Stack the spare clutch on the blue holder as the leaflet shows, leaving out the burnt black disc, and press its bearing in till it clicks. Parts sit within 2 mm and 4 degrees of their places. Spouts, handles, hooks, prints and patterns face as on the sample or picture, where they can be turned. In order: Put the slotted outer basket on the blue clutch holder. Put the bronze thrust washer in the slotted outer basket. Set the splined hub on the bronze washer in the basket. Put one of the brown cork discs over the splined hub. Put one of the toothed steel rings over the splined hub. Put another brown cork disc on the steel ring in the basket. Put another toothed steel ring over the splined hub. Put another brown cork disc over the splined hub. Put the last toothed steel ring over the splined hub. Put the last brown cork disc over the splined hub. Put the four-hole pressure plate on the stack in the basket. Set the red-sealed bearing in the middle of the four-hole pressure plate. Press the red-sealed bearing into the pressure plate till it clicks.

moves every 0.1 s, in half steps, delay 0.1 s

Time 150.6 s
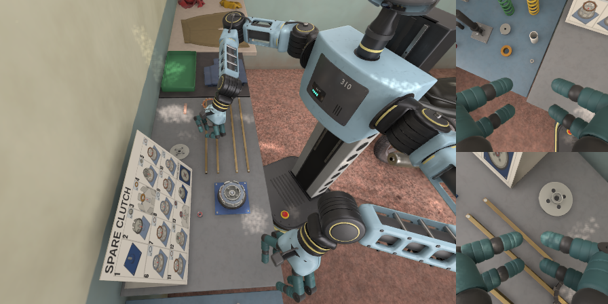C554 R483658390460588475429487569018t519483609i519517609m481517609r481483610e513595478 L532633264464588471458512590041t519528613i519472613m481472613r481528613e627586267

R485508627519502506500
R493512626520502505500
R499514626524502503500
R504516626526504502500
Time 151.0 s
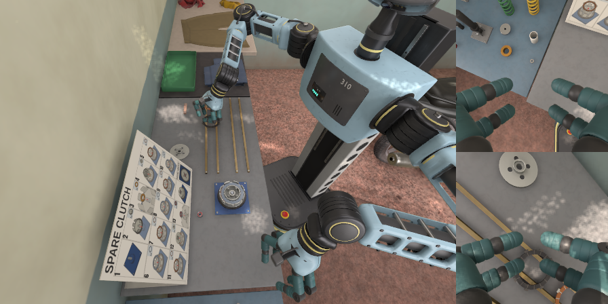C554 R480659413456588485430477567018t519483609i519517609m481517609r481483610e525594493 L532633264464588471458512590041t519528613i519472613m481472613r481528613e627586267

R507518626527504497500
R507520626525504496500
R507524623522502496500
R505526613517502499500
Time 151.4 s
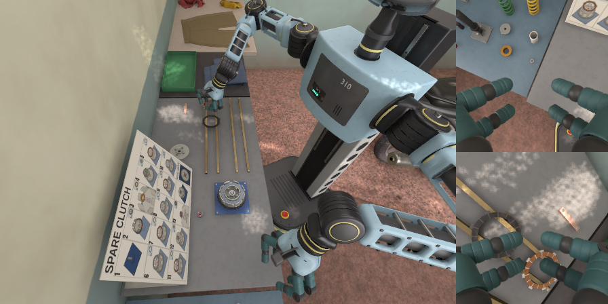C554 R481663436456590499431467564018t519483609i519517609m481517609r481483610e537592502 L532633264464588471458512590041t519528613i519472613m481472613r481528613e627586267

R506528600513502501500e559496527 Le496500499
R505524580
R506520562506500503500
R505512537
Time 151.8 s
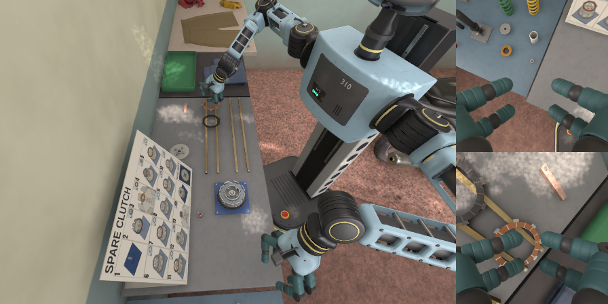C554 R481668455456590507431461562018t519483609i519517609m481517609r481483610e549591507 L532633264464588471458512590041t519528613i519472613m481472613r481528613e627586267

hold
hold
hold
hold
hold
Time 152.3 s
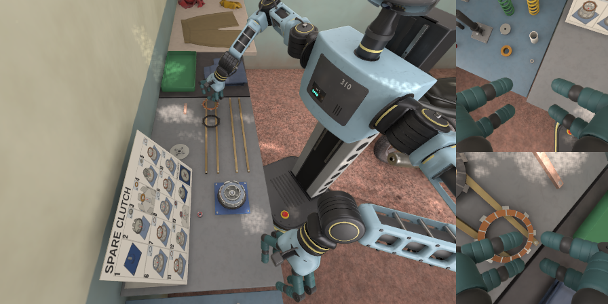C554 R482669460456589509431460561018t519483609i519517609m481517609r481483610e552590508 L532633264464588471458512590041t519528613i519472613m481472613r481528613e627586267

R503500500
R503500497
hold
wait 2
R499504501498500490500
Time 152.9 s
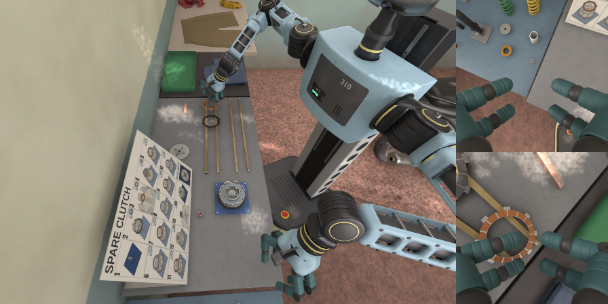C554 R482669459456589509431460561018t519483609i519517609m481517609r481483610e551590508 L532633264464588471458512590041t519528613i519472613m481472613r481528613e627586267

R496510502495500479500
R493516502493500469500
R492518503493500464500
R490520502493500461500
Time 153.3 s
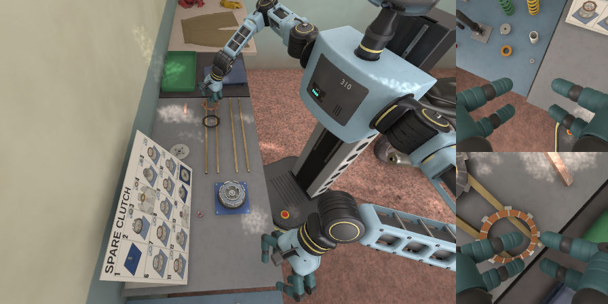C554 R481672459468595506427471562018t519483609i519517609m481517609r481483610e549591507 L532633264464588471458512590041t519528613i519472613m481472613r481528613e627586267

R492520500493500461500
R492522500493500461500
R494524500493500466500
R494526500496500478500
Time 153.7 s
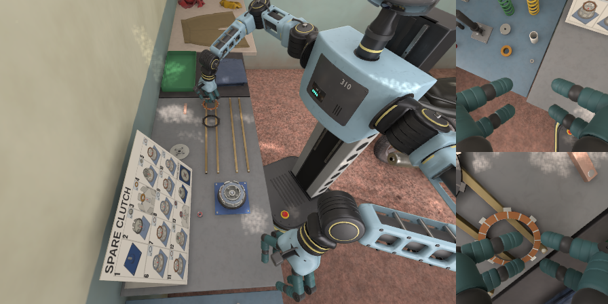C554 R480676460493600501422493563018t519483609i519517609m481517609r481483610e540592504 L532633264464588471458512590041t519528613i519472613m481472613r481528613e627586267

R499526501
R501518501500500497500
R503508500
hold
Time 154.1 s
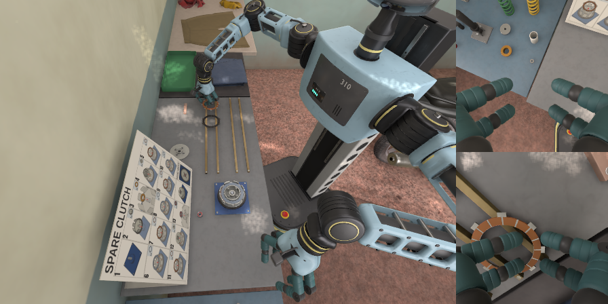C554 R479680460500600500422500563018t519483609i519517609m481517609r481483610e535594501 L532633264464588471458512590041t519528613i519472613m481472613r481528613e627586267

hold
Rt500505501i500495500m500495501r500505500
hold
Rt500505500i500495500m500495500r500505500
Rt500505500i500495500m500495500r500505500
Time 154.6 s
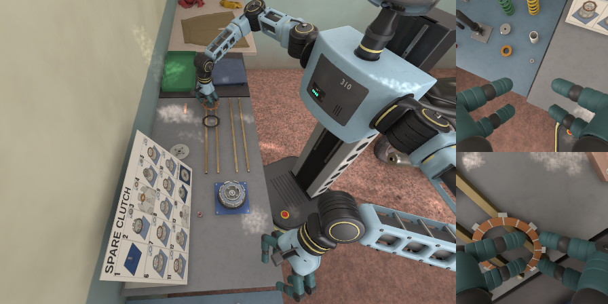C554 R480680459500600500422500563011t519487609i519514609m481513609r481486610e535594501 L532633264464588471458512590041t519528613i519472613m481472613r481528613e627586267

Rt500505500i500495500m500495500r500505500
Rt500503500i500497500m500495500r500505500
Rt500501498i500497497m500498498r500503497
Rt500502497i500495496m500496496r500505495
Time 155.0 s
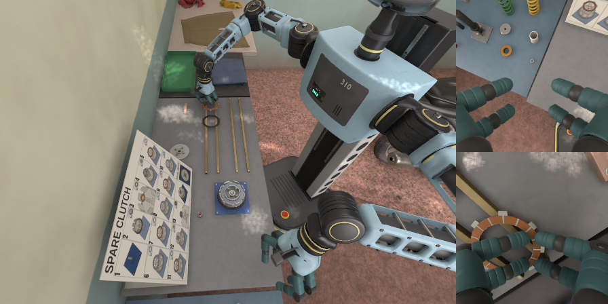C554 R479680459500600500422500563004t519491610i519511610m481510610r481490611e535594501 L532633264464588471458512590041t519528613i519472613m481472613r481528613e627586267

hold
Ri500496497
Rr500504497
hold
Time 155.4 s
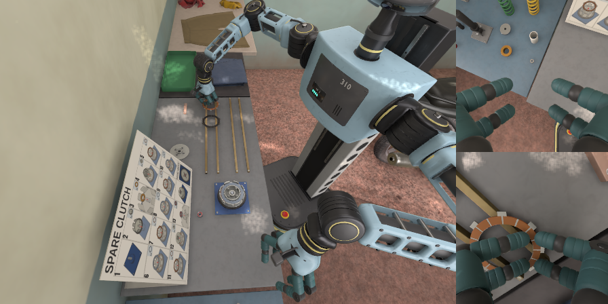C554 R479680459500600500422500563004t519490609i519510609m481510609r481490609e535594501 L532633264464588471458512590041t519528613i519472613m481472613r481528613e627586267

hold
R503484494
R504466484500500503500
R510452463501500511500
R516450441503502524500
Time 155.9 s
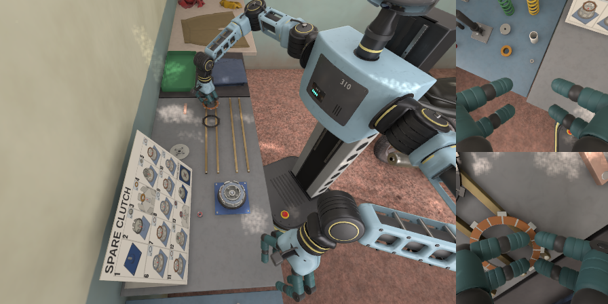C554 R480677458499600500422499563004t519490609i519510609m481510609r481490609e536593501 L531633264464588471458512590041t519528613i519472613m481472613r481528613e627586267

R521456424502502534500
R521462411498500541500
R525470401492500541500
R528476393486500542500
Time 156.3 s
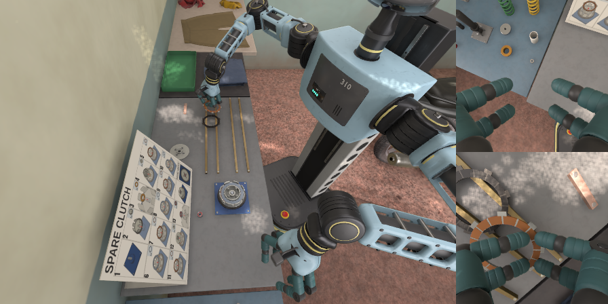C554 R482669444477597501425482563004t519490609i519510609m481510609r481490609e538592502 L532633264464588471458512590041t519528613i519472613m481472613r481528613e627586267

R529478385482500535500
R529480383477498528500e453506471
R528482380477496517500
R526482380478496507500
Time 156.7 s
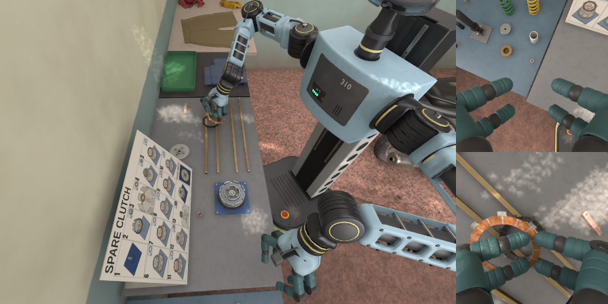C554 R487665422458590490429474565004t519490609i519510609m481510609r481490609e532594499 L532633264464588471458512590041t519528613i519472613m481472613r481528613e627586267

R526484380480496498500
R526484380480498492500
R525484377481498491500
R527484378483496492500
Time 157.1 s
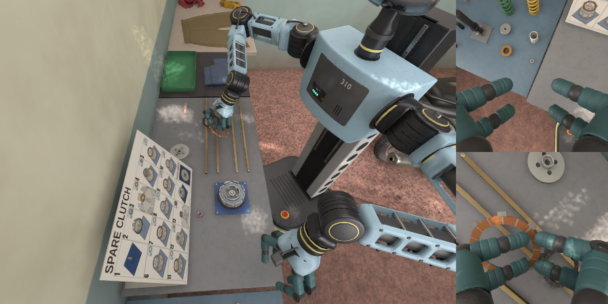C554 R491662400459589479428483567004t519490609i519510609m481510609r481490609e520596488 L532633264464588471458513590041t519528613i519472613m481472613r481528613e627586267

R527486378485496489500e445510406
R525486377488496489500e449504399
R525488377496498483500
R523488377505500480500
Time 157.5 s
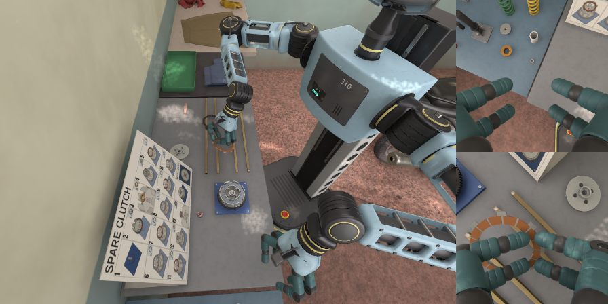C554 R496660377465589471426493567004t519490609i519510609m481510609r481490609e509597470 L532633264464588471458513590041t519528613i519472613m481472613r481528613e627586267

R523492377514500475500
R523496380523500475500
R522502390531502474500
R521506400534502477500
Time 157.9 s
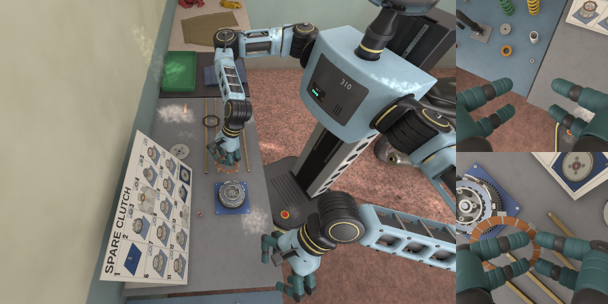C554 R500660355479596481425497566004t519490609i519510609m481510609r481490609e503598444 L532633264464588471458512590041t519528613i519472613m481472613r481528613e627586267

R519512414533502481500
R515514427529502486500
R513516444522502490500
R509516457513502495500
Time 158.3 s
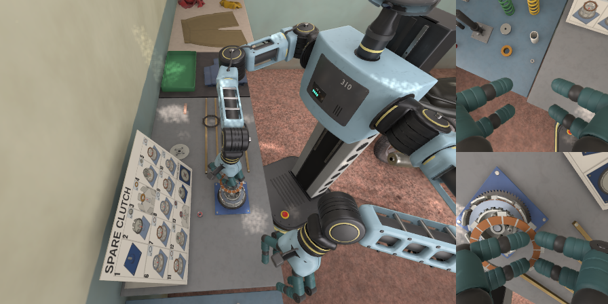C554 R503662339491600502426492567004t519490609i519510609m481510609r481490609e509598417 L532633264464588471458512590041t519528613i519472613m481472613r481528613e627586267

R506512476
R502506491501500501500
R500500500
hold
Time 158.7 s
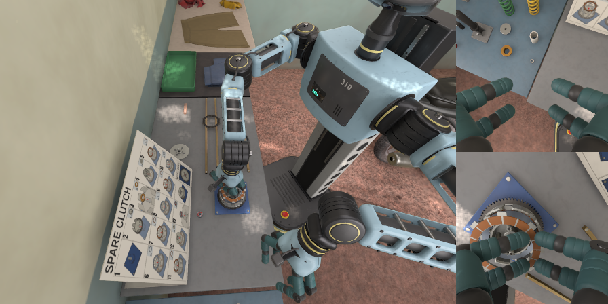C554 R504664335492599507426490567004t519490609i519510609m481510609r481490609e514599407 L532633264464588471458512590041t519528613i519472613m481472613r481528613e627586267

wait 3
R499498504
hold
R499500504
hold
hold
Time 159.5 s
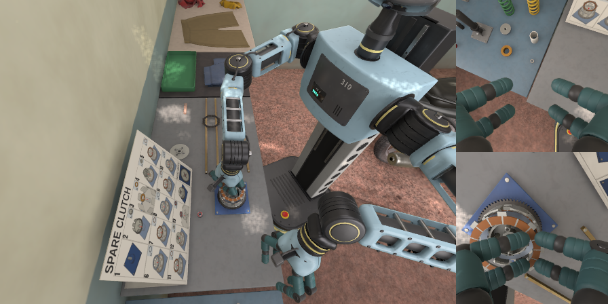C554 R504664335492599507426489566004t519490609i519510609m481510609r481490609e514599407 L532633264464588471458512590041t519528613i519472613m481472613r481528613e627586267

hold
R502506504500498500500
R502512504500496500500
R502518504500496500500
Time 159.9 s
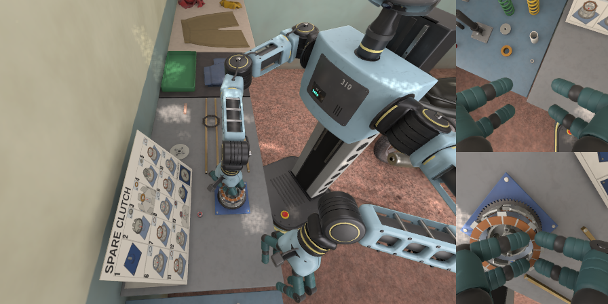C554 R504665335492599507426489566004t519490609i519510609m481510609r481490609e514599407 L532633264464588471458512590041t519528613i519472613m481472613r481528613e627586267

R502518504
R502516504500498500500
R501514501
R501508501
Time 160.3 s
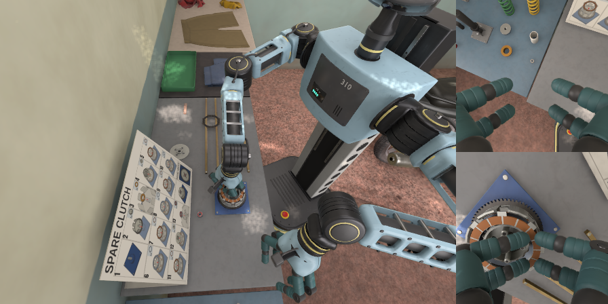C554 R504668335492599507424489565004t519490609i519510609m481510609r481490609e514601407 L532633264464588471458512590041t519528613i519472613m481472613r481528613e627586267

hold
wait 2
Rt500501499i500498499m500498499r500502499
Rt500499500i500499500m500499500r500499500
Rt500498500i500502500m500502500r500498500
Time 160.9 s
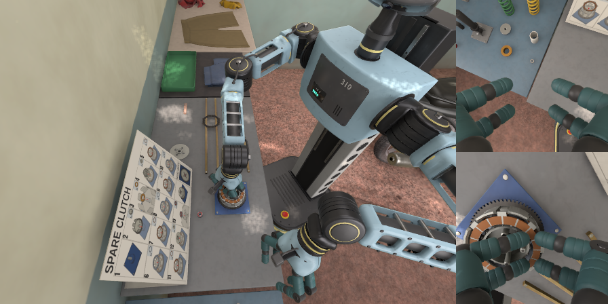C554 R504669335492599507424489565004t519490609i519510609m481510609r481489609e514601407 L532633264464588471458512590041t519528613i519472613m481472613r481528613e627586267

Rt500497500i500504500m500504500r500496500
Rt500497500m500503500r500497500
R500496503m500502500
R500490503
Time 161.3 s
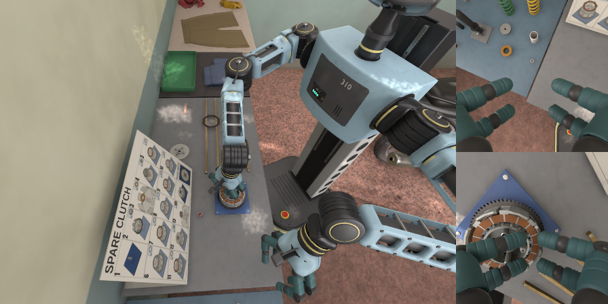C554 R504669335492599507424489565011t519487609i519514609m481513609r481486610e514601407 L532633264464588471458512590041t519528613i519472613m481472613r481528613e627586267

R500480503
R503466503
R502456504
R500456503
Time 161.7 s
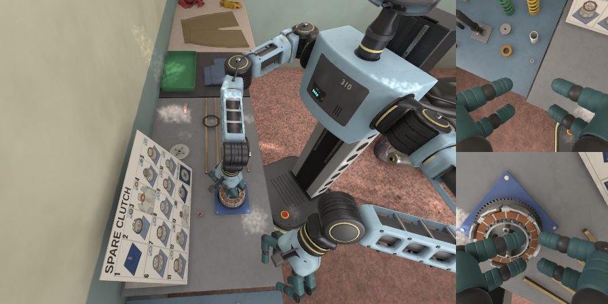C554 R504665335492599507424489565012t519486609i519514609m481514609r481486610e514600407 L532633264464588471458512590041t519528613i519472613m481472613r481528613e627586267

R500462503
hold
R501488501
R501496501
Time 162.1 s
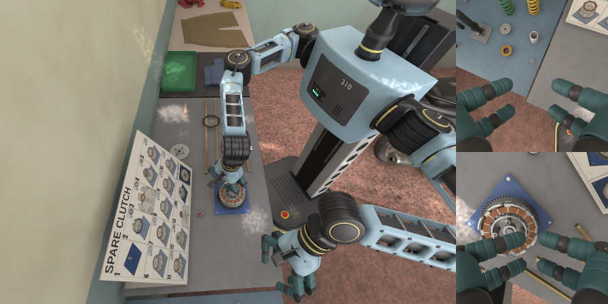C554 R504659335492599507424489565012t519486609i519514609m481514609r481486610e513597408 L532633264464588471458512590041t519528613i519472613m481472613r481528613e627586267

hold
hold
R489496515494504503500t500492500i500507500m500508500r500493499
R479492526490508508500
R465490538481512512500
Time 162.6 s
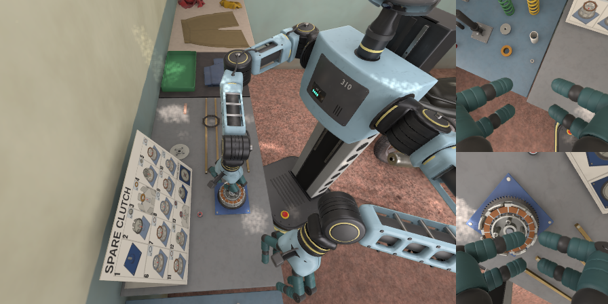C554 R503659336491599506425489565015t519484609i519516609m481515609r481484610e512597409 L532633264464588471458512590041t519528613i519472613m481472613r481528613e627586267

R461490543474514514500r500497500
R457488547470516516500
R453488552468518514500
R447488555468520514500
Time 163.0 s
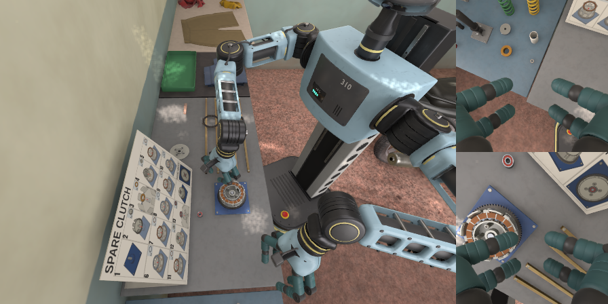C554 R496657342483598493431493572027t519478609i519521609m481521609r481479609e506596423 L532633264464588471458512590041t519528613i519472613m481472613r481528613e627586267

R442488561468522514500
R432486568474526514500
R423484576479528511500
R417484579490532505500
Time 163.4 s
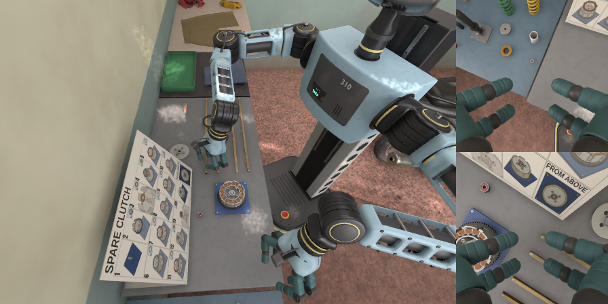C554 R485655353472593477442503582027t519478609i519521609m481522609r481479609e503596441 L532633264464588471458512590041t519528613i519472613m481472613r481528613e627586267

R416486580500534500500
R413490580508536497500
R414494579511536497500
R423502573511532499500
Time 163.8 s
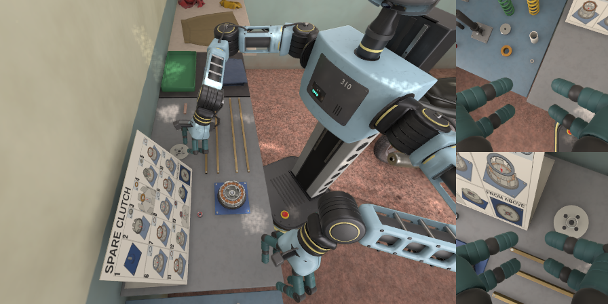C554 R470652367466592481460504592027t519478609i519521609m481522609r481479609e504595452 L532633264464588471458512590041t519528613i519472613m481472613r481528613e627586267

R434508564508528500500
R449514551504522501500
R462516539500516503500
R480512522499510504500
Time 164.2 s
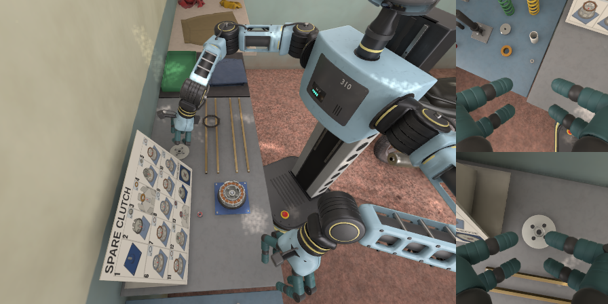C554 R457654379465593492478500597027t519478609i519521609m481522609r481478609e504595454 L532633264464588471458512590041t519528613i519472613m481472613r481528613e627586267

R491506510
hold
hold
hold
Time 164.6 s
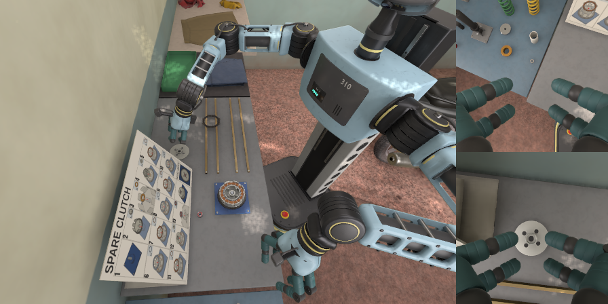C554 R454655382463593493482500598027t519478609i519521609m481522609r481478609e504596455 L532633264464588471458512590041t519528613i519472613m481472613r481528613e627586267

hold
hold
R504498501
hold
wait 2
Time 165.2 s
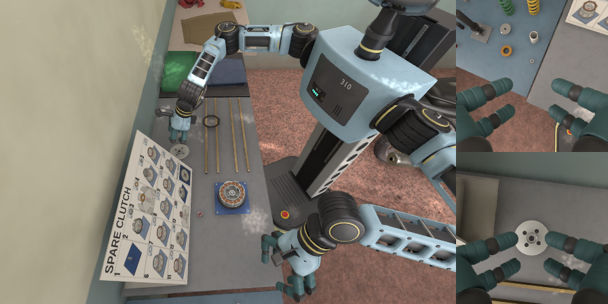C554 R454655382463593493482500598027t519478609i519521609m481522609r481478609e504596455 L532633264464588471458512590041t519528613i519472613m481472613r481528613e627586267

R497520500
R493542499
R489562498
R486572498
R484574496e502526477
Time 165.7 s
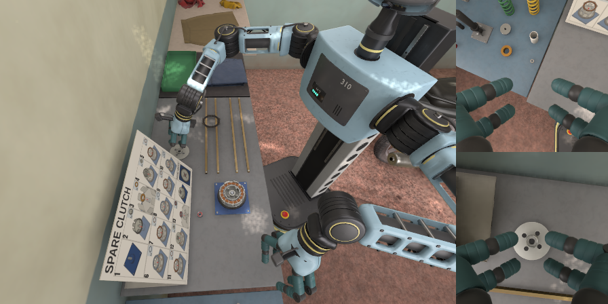C554 R453662381463593493482500598027t519478609i519521609m481522609r481478609e504598454 L532633264464588471458512590041t519528613i519472613m481472613r481528613e627586267

R486570498e500524473
R492558500
R496544502
R501524501
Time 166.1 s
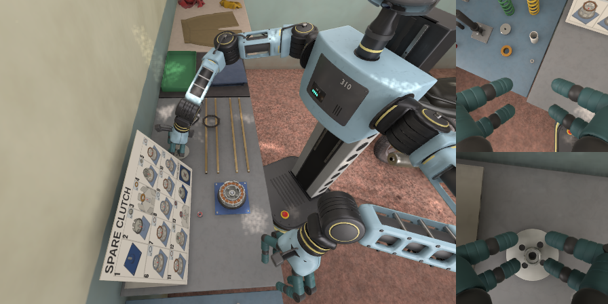C554 R450675380463593494482500598027t519478609i519521609m481522609r481478609e505603449 L532633264464588471458512590041t519528613i519472613m481472613r481528613e627586267

hold
R501500501499500499500
hold
hold
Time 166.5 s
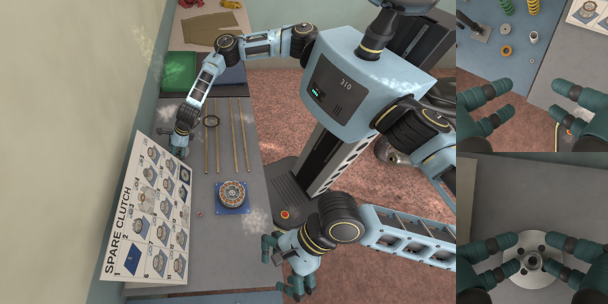C554 R450678380463593493482500598027t519478609i519521609m481522609r481478609e505604449 L532633264464588471458512590041t519528613i519472613m481472613r481528613e627586267

R500498503
R499498504
R499498504500498503500
hold
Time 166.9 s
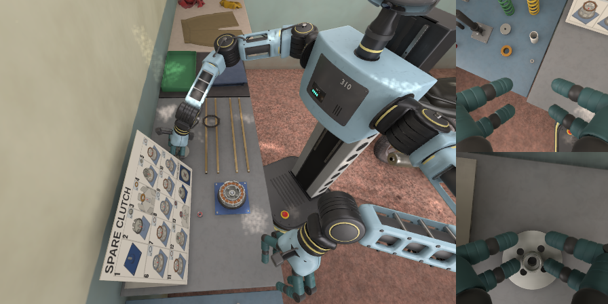C554 R450678381464593493482500598027t519478609i519521609m481522609r481478609e505604449 L532633264464588471458512590041t519528613i519472613m481472613r481528613e627586267

hold
hold
Rt500505500i500495500m500495500r500505500
hold
Rt500505500i500495500m500495500r500505500
